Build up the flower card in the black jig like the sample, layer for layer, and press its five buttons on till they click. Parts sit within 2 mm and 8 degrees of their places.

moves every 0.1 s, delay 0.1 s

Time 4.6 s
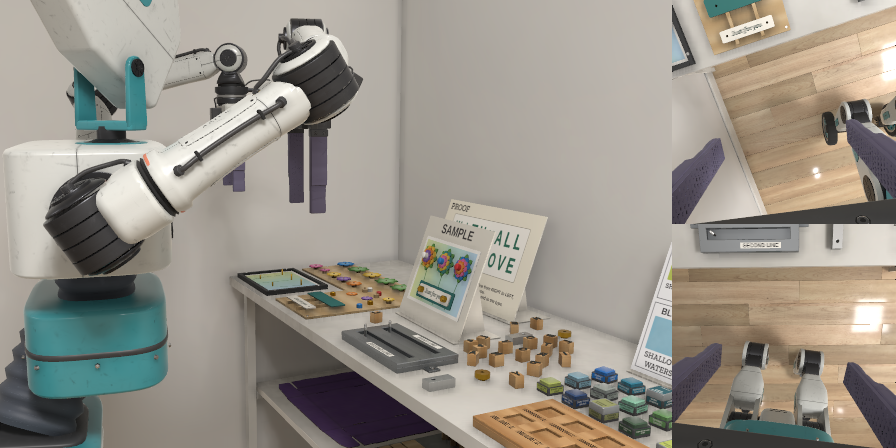C509 R490544547500600500529500404128e496496475 L447545638500600500530500405128e374498636

hold
B500500498
B500500493
B500500487
B500500480
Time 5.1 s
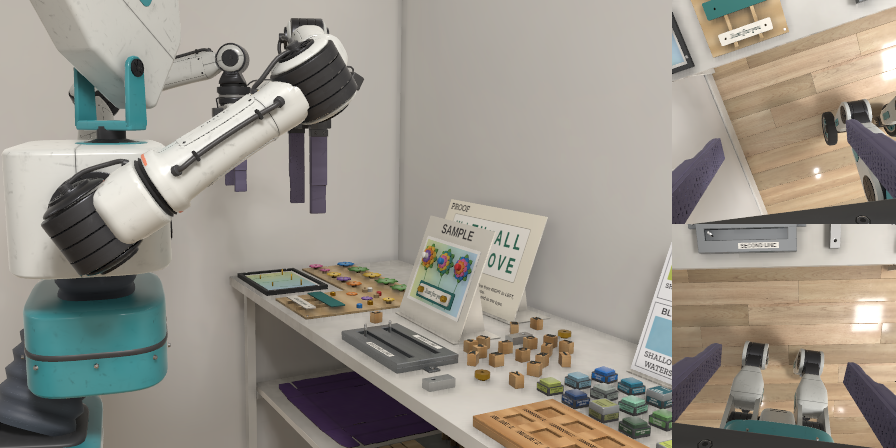C509 R491544546500600500528500404128e496496474 L448545638500600500528500404128e375498636

B500500473
L501500500 B500500467
R500500499 B500500461
B500500455
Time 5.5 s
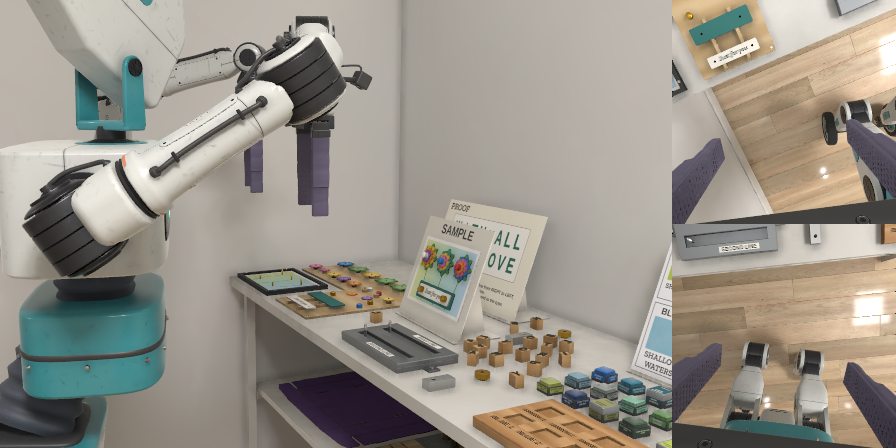C509 R493544538500600500519500402128e493496467 L460546633500600500520500402128e386498638

L500500499 B500500450
B500500445
B500500440
B500500435
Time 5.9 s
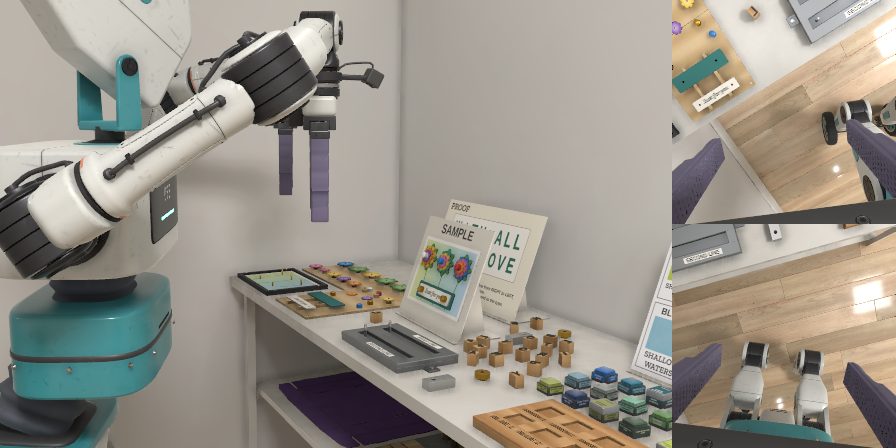C509 R496544523500600500503500400128e485496453 L479546622500600500503500400128e405498639

B500500431
R500500499 L501500499 B500500428
B500500425
B500500422
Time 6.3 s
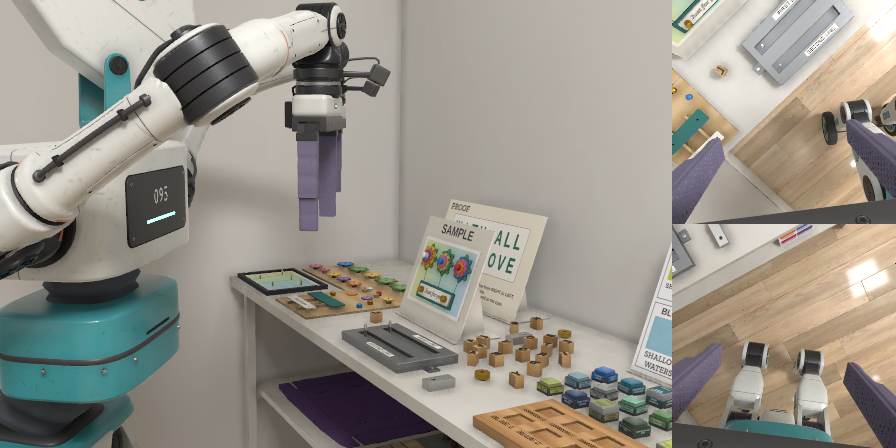C509 R496544502500600500481500402128e470496437 L501546603500600500482500402128e432498636

B500500421
B500500419
B500500418
B500500418
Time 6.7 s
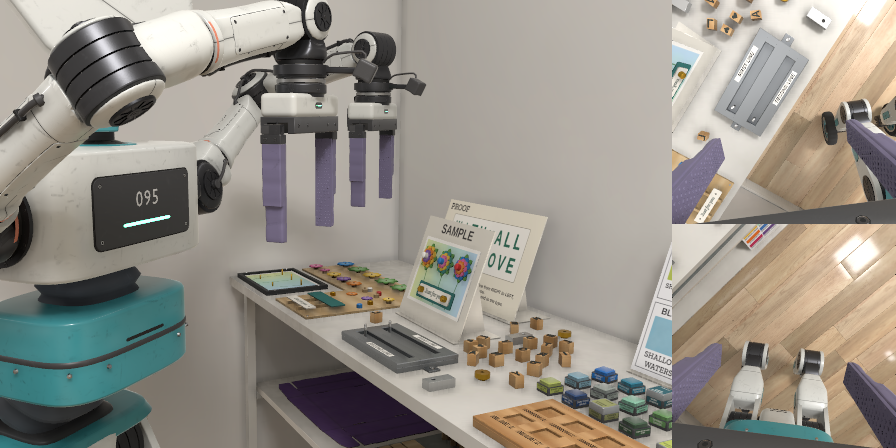C509 R491544480500600500457500410128e450496423 L521546576500600500458500409128e462498625

B500500418
R500500500 B500500419
B500500420
B500500422
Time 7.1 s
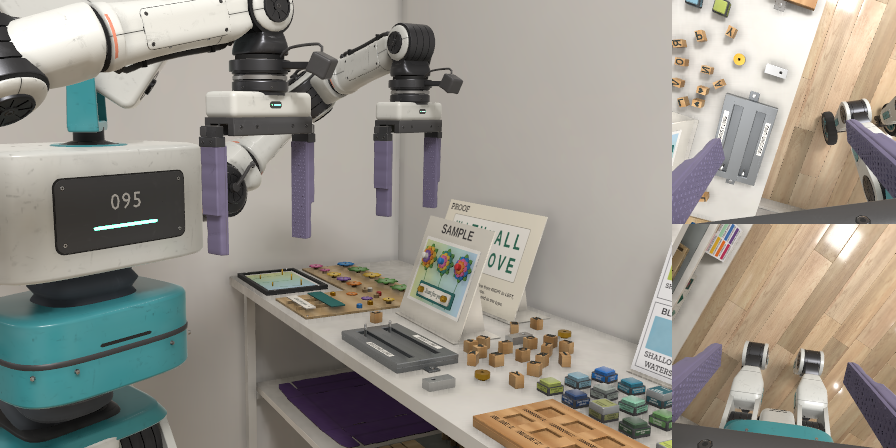C509 R480544459500600500436500423128e425496414 L533546544500600500436500423128e489498607

B500500425
B500500428
B500500430
B500500434
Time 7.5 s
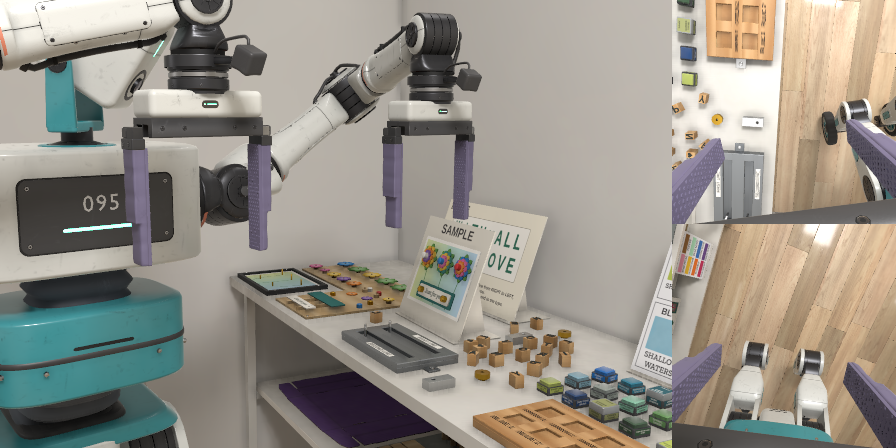C509 R465544442500600500420500440128e402496412 L537546514500600500420500440128e508498584

B500500439
L500500501 B500500444
B500500448
B500500454
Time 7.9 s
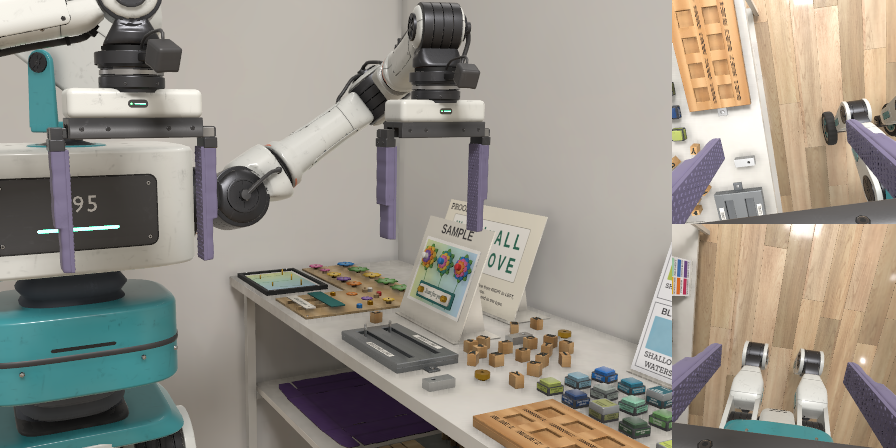C509 R451544432500600500410500456128e382496414 L535546489500600500410500456128e520498563

R501500500 B500500460
B500500466
L501500501 B500500472
B500500478
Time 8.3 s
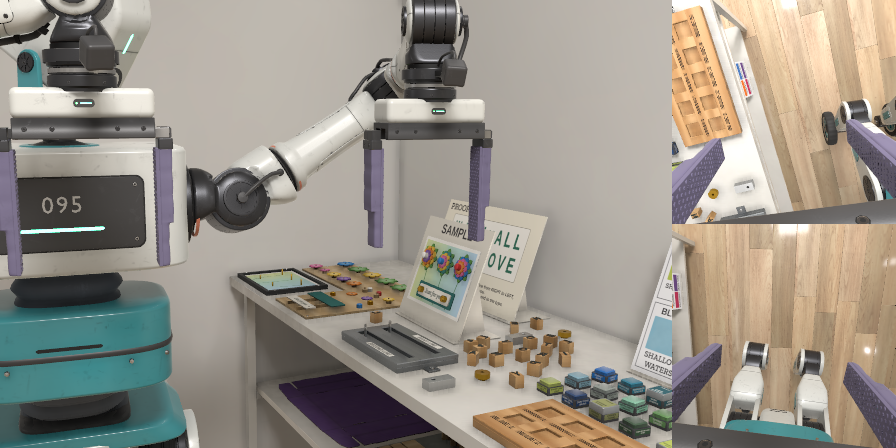C509 R441544427500600500406500467128e370496418 L531546474500600500406500467128e526498547

B500500484
R501500501 L500500501 B500500491
B498500498
B491500500
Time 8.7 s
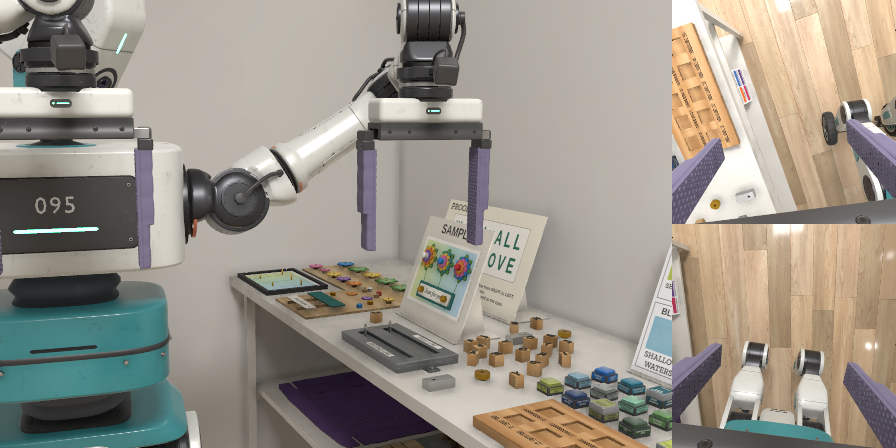C509 R438544426500600500404500471128e365496420 L529545469500600500404500471128e527498541

B480500500
B467500500
R499499502 B456500500
B448500500
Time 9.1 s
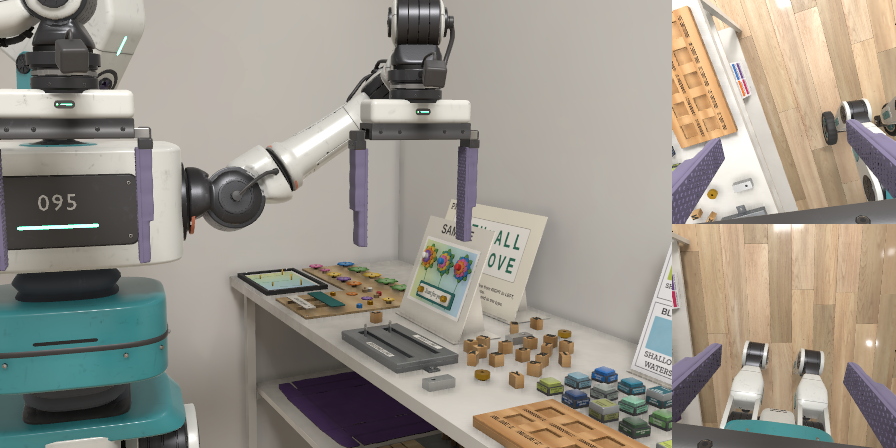C509 R435544436500600500404500471128e363496428 L526546479500600500404500471128e525498549

B443500500
B439500501
B437500501
B438500500
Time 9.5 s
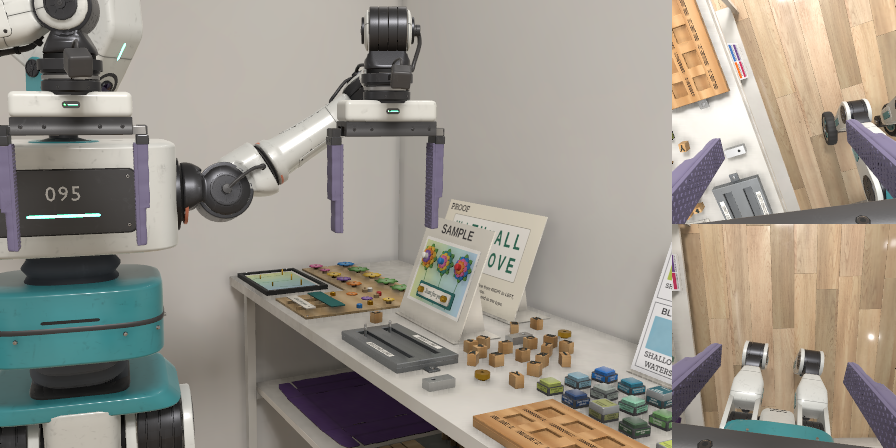C509 R427544461500600500404500471128e356496452 L519546505500600500404500470128e518498573

B442500500
B448500500
B455500500
B464500500
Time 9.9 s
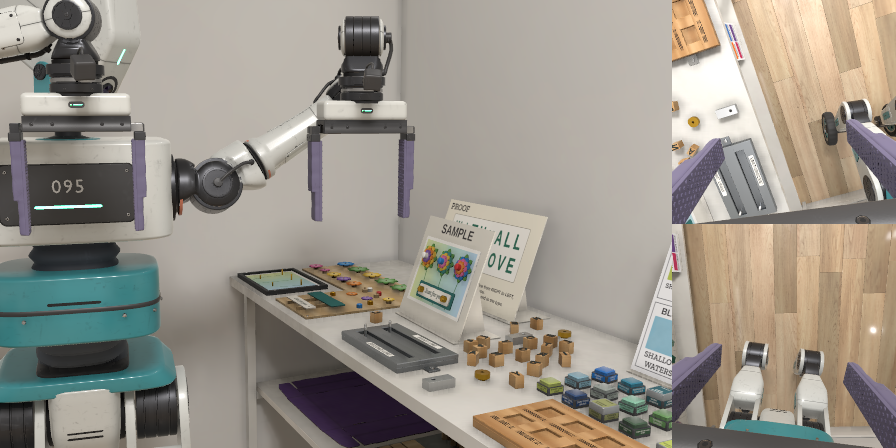C509 R420544486500600500404500471128e348496477 L511545529500600500404500471128e510498599

B475500500
B488500500
B497500502
B501500508
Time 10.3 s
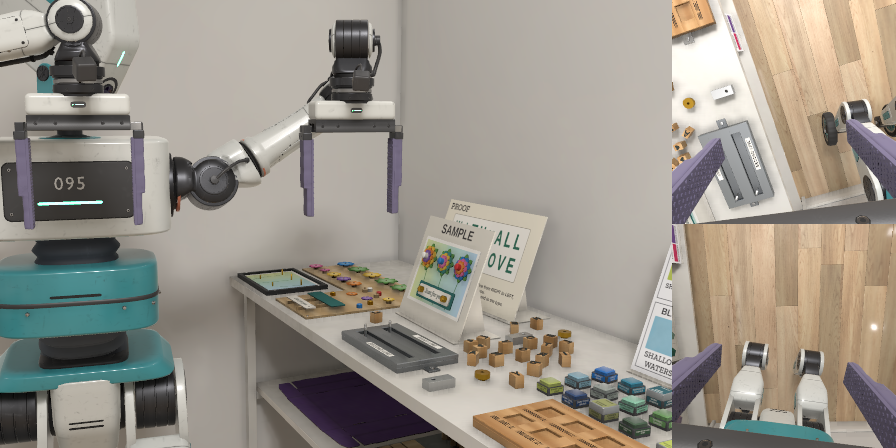C509 R417544495500600500404500471128e345496488 L508545538500600500404500470128e507498610

B501500516
B500500524
B499500532
L501500501 B499500540
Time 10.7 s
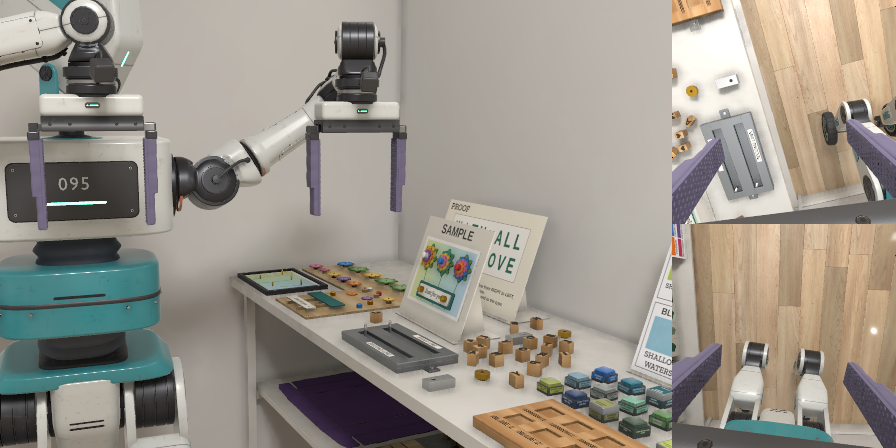C509 R422544496500600500406500465128e349496486 L511546545500600500406500465128e505498615

R501500501 B500500547
B500500554
B500500559
B500500564
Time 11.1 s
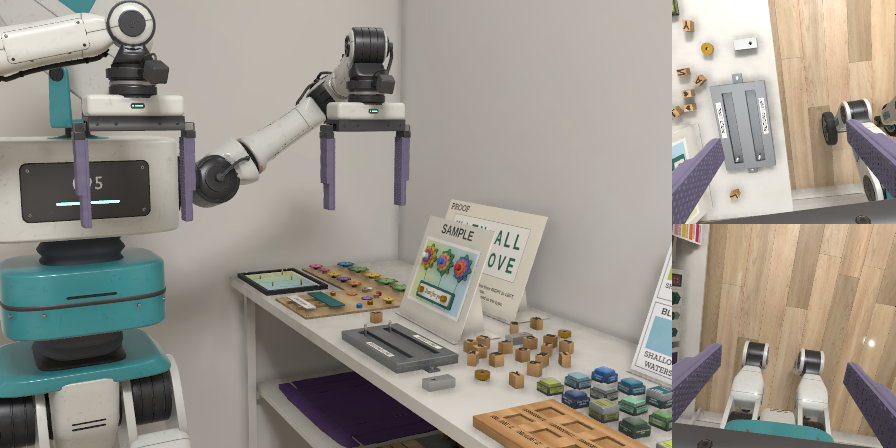C509 R435544504500600500413500451128e363496483 L515546565500600500413500451128e499499633

B500500569
L500500501 B500500574
B500500577
B500500578
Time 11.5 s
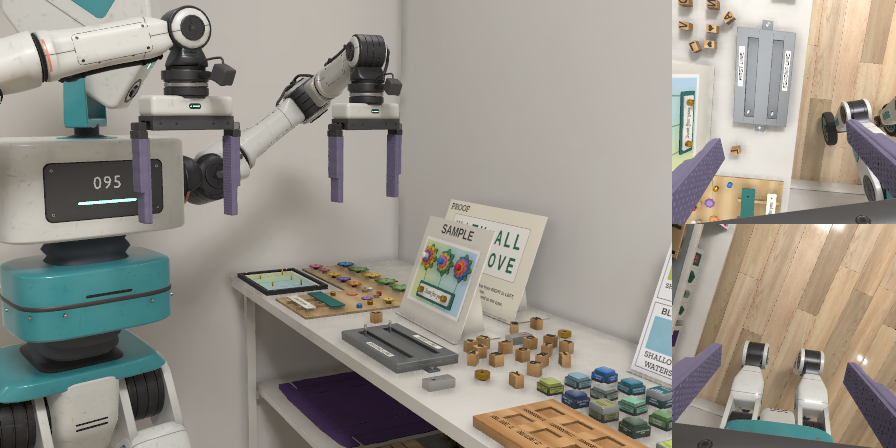C509 R451544517500600500426500433128e385496481 L515546595500600500426500433128e485499657

B500500579
B500500580
B500500580
B500500578
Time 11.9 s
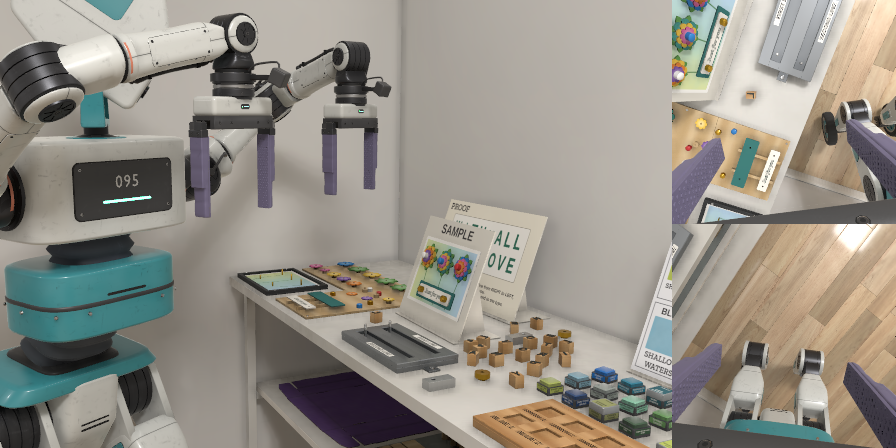C509 R464544536500600500444500417128e409496484 L508546627500600500445500417128e463499679

B500500576
B500500573
B500500570
B500500565
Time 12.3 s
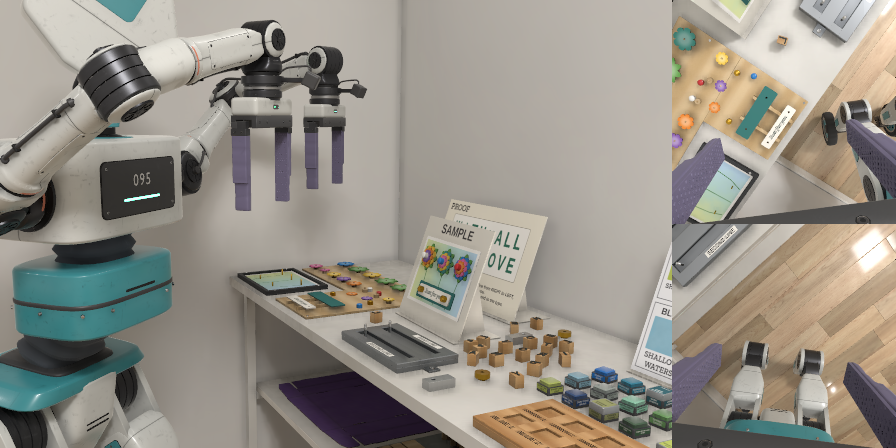C509 R473544556500600500465500406128e431496493 L493546655500600500466500406128e438499696

B500500559
B500500553
L500500499 B500500547
B500500540
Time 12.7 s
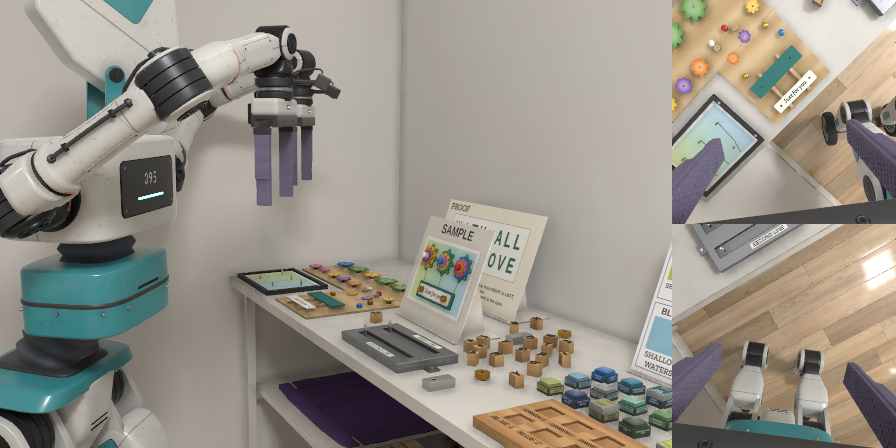C509 R476544573500600500483500402128e447496504 L478546674500600500483500401128e415499704

B500500533
B500500525
R500500499 L501500500 B500500516
L501500499 B500500508
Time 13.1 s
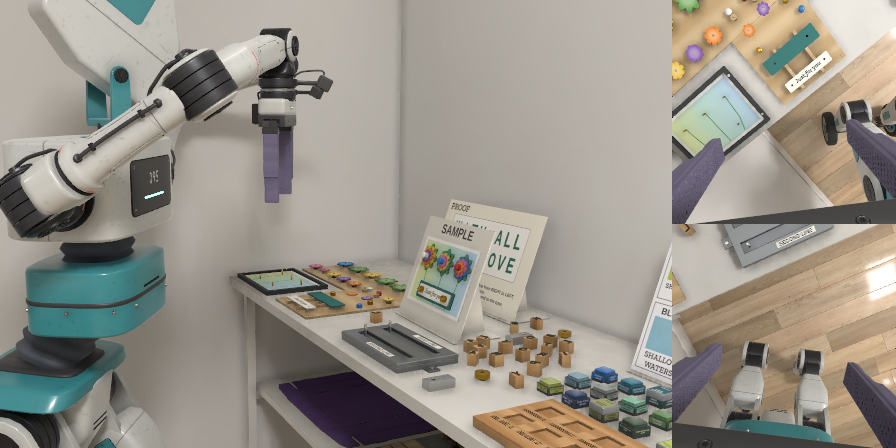C509 R476544581500600500492500400128e455496511 L469546682500600500492500400128e402499707

hold
hold
L500500500
hold
hold
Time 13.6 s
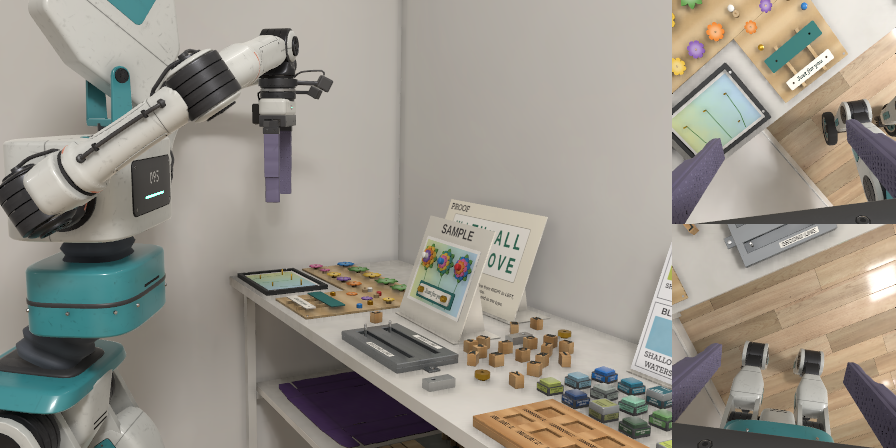C509 R476544582500600500493500400128e456496512 L469546682500600500493500400128e401498707

L503507499500493500460
L506516497500485500460
L510524496500478500460
L513530495500472500500
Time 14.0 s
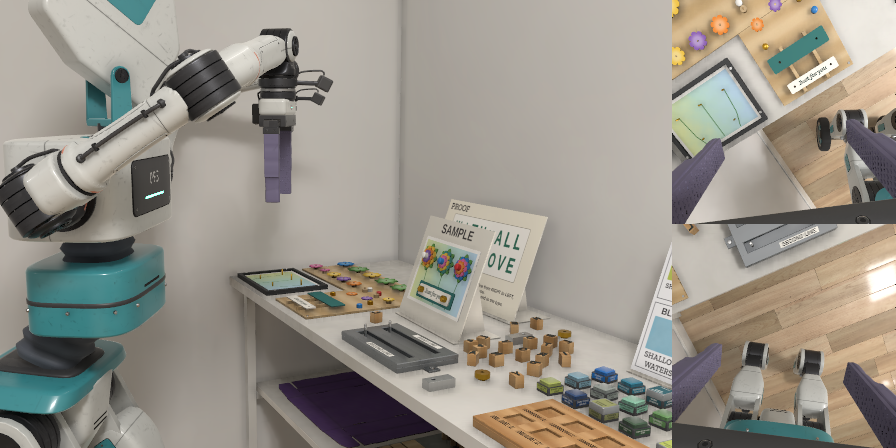C509 R476544582500600500493500400128e456496512 L471550682500600500509500400126e401498706

L514533494500469500460
L515533494500468499460
L514533494500468499460
L514533494499469499500
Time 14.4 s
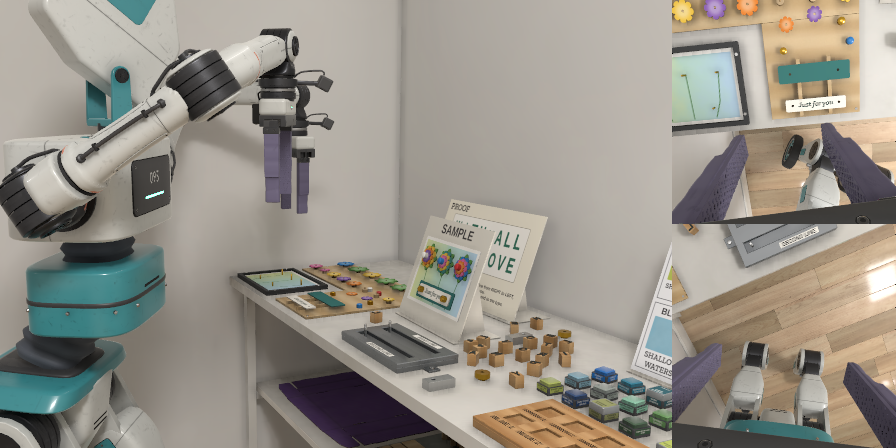C509 R476544582500600500493500400128e456496512 L477565679499600501554501416067e406495704

L514533494499469499500
L514533494500469499500
L514532494500469499500e521492489
L514532494500468499500
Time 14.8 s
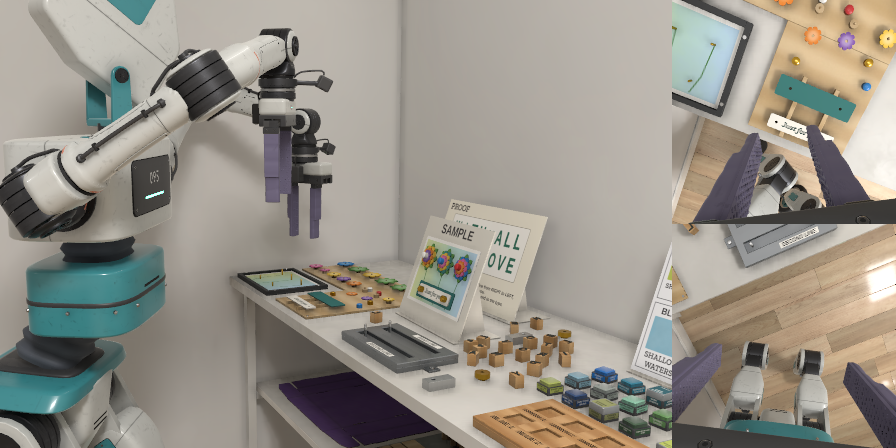C509 R476544582500600500493500400128e456496512 L483580677499600500587501451048e414493701

L515532494500468499500
L515533494499469499500
L514533494499469499500e525506492
L514531494500469499500e525510494
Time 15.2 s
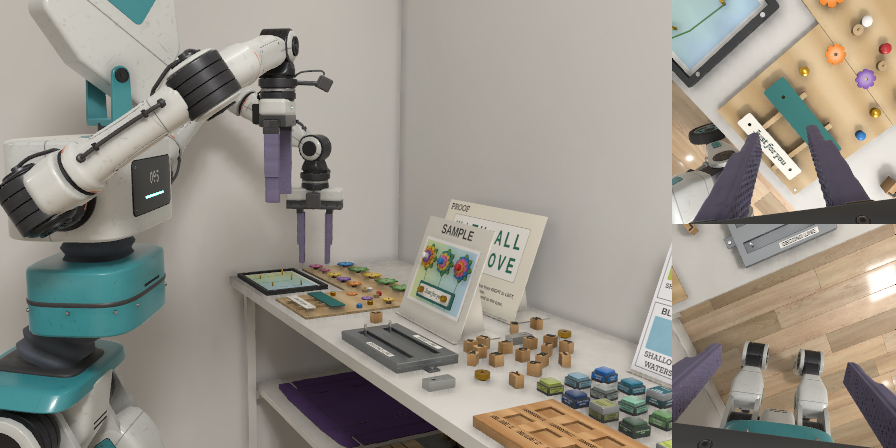C509 R476544582500600500493500400128e456496512 L489595674499600500600501498048e426491696

L513528494500472499500e523511495
L511525495500476499500e518513498
L508518497500482499500e512510499
L505512498499488499500
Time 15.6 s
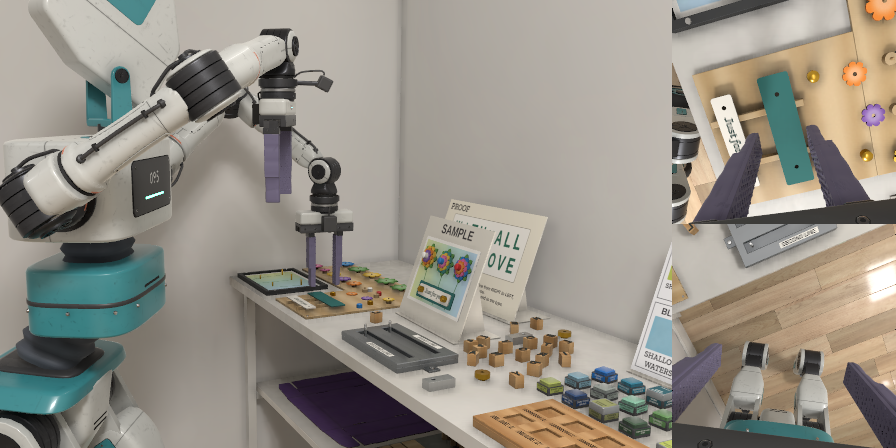C509 R476544582500600500493500400128e456496512 L494607672499600500593501537048e437496694

L502510499
L501510500500499500500
L500506500
hold
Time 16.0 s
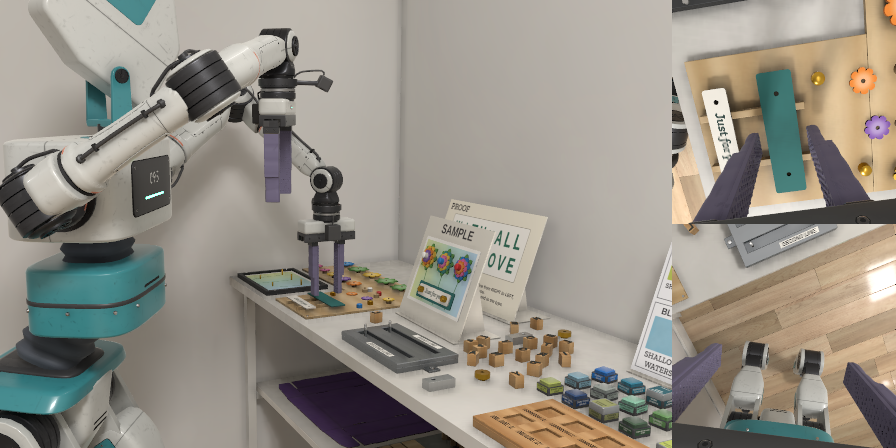C509 R476544582500600500493500400128e456496512 L495612672499600500590500544048e440498693

hold
hold
L500505500
L499509499
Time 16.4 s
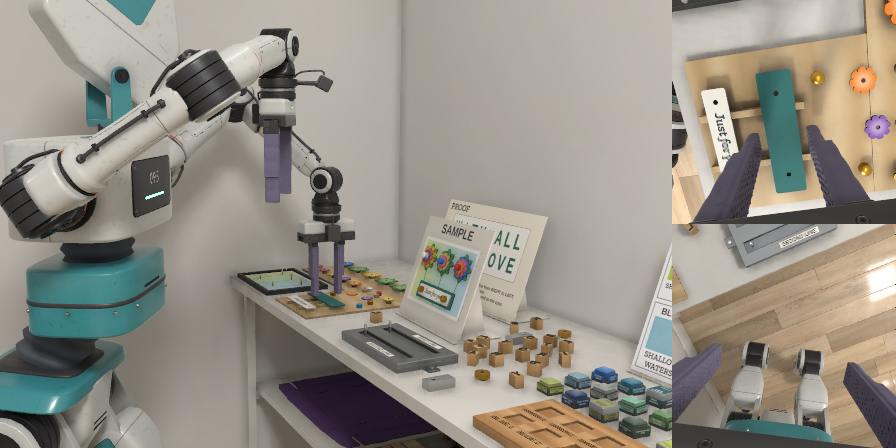C509 R476544582500600500493500400128e456496512 L496612672500600500590500544048e440498693

L499508499
L500505500
L500502500
hold
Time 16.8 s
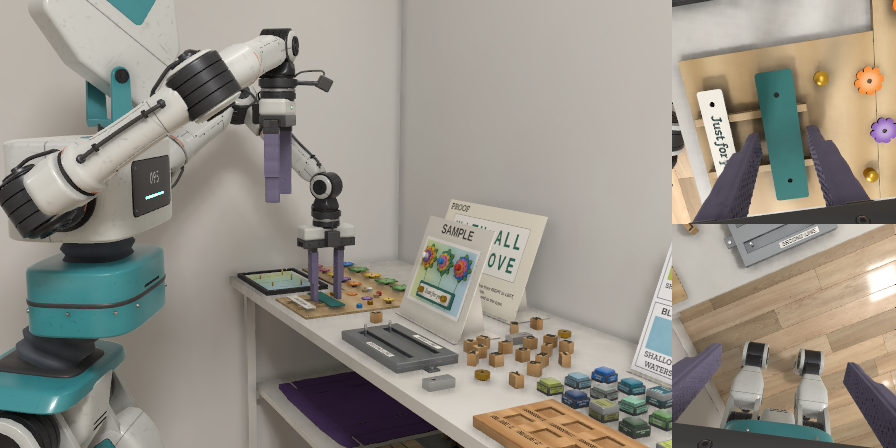C509 R476544582500600500493500400128e456496512 L495615671500600500590500544048e442500693

L500500500500500500484
hold
hold
hold
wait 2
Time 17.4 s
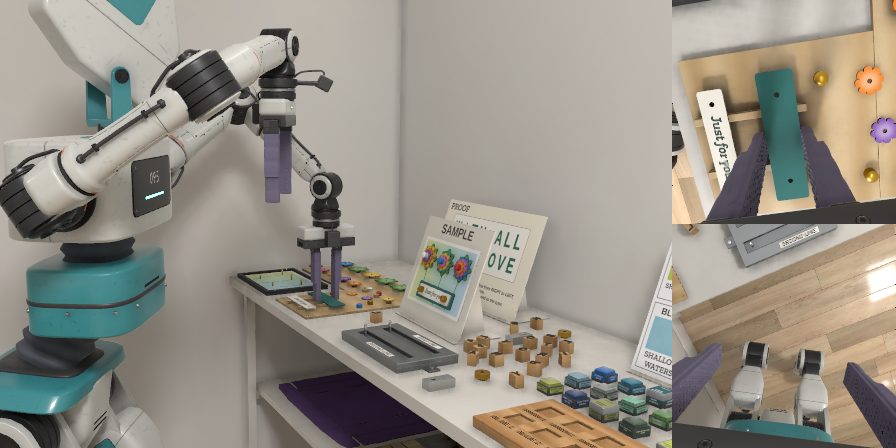C509 R476544582500600500493500400128e456496512 L495615671500600500590500544036e442500693

L500499500
L500495500500500500495
L498490501
L492487509
L486487519
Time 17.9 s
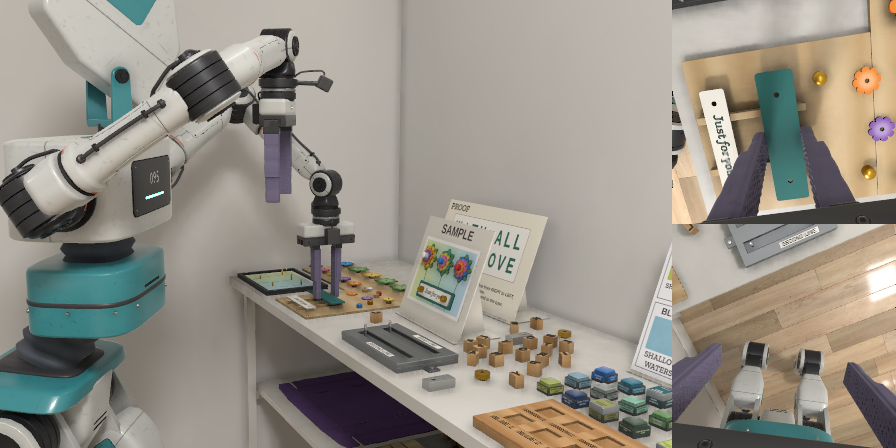C509 R476544582500600500493500400128e456496512 L495613672500600500590500544035e440499693

L478492531
L470497540e461501522
L467499543e459502520
L467500543e461501515
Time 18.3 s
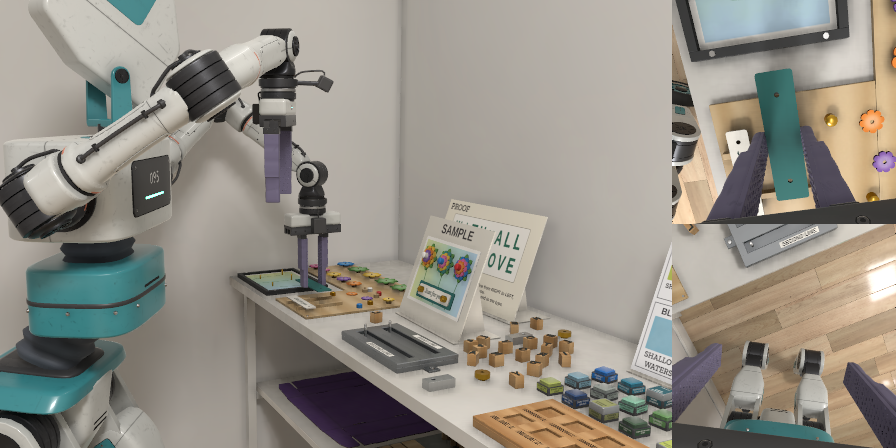C509 R476544582500600500493500400128e456496512 L485609684500600499590500544035e426499701

L467501543e464498509
L467500544e468495503
L467500544e471493500
L468500544
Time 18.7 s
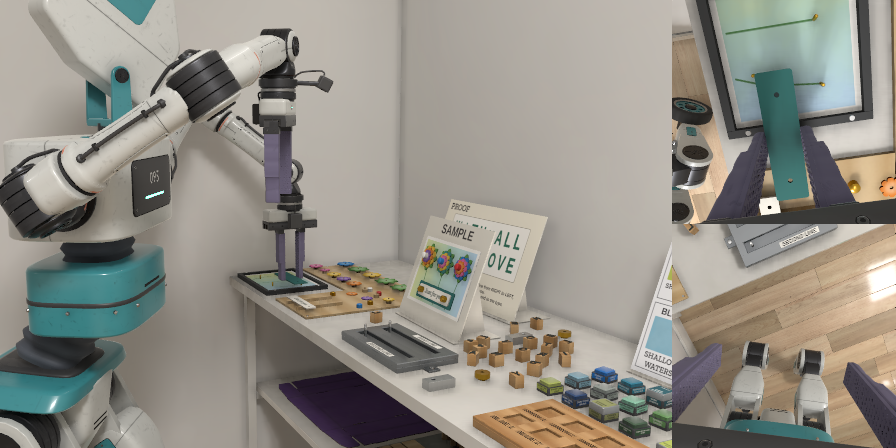C509 R476544582500600500493500400128e456496512 L471609703501600499590500544035e409499706

L471501540
L474503534
L481506525
L488508517
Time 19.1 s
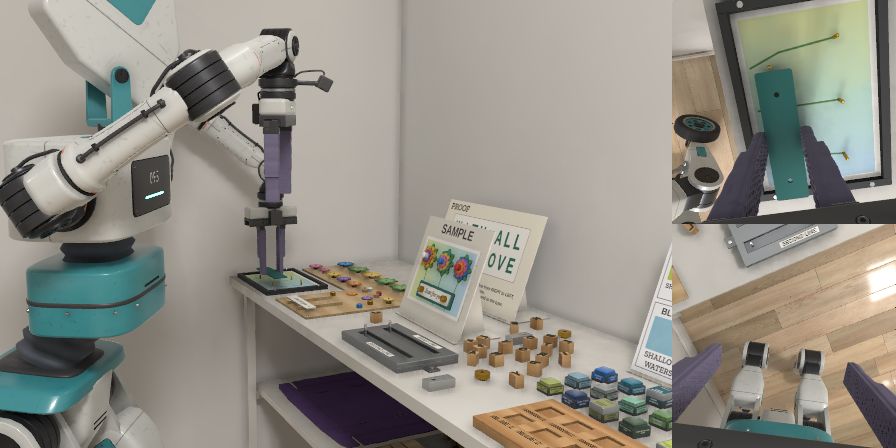C509 R476544582500600500493500400128e456496512 L457610719500600499590500544035e399497706

L495508508
L499506502
L500503500
L500501500
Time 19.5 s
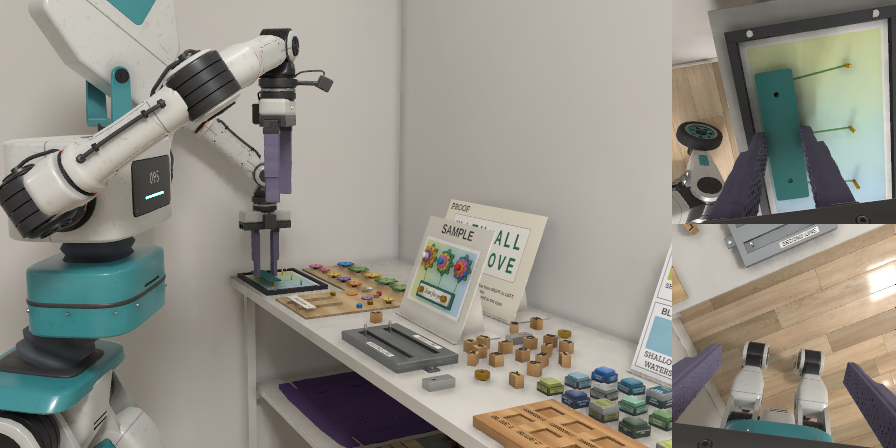C509 R476544582500600500493500400128e456496512 L454613724500600500590500544035e398499707

hold
hold
L501500499500500499500
L502500498
L502500498
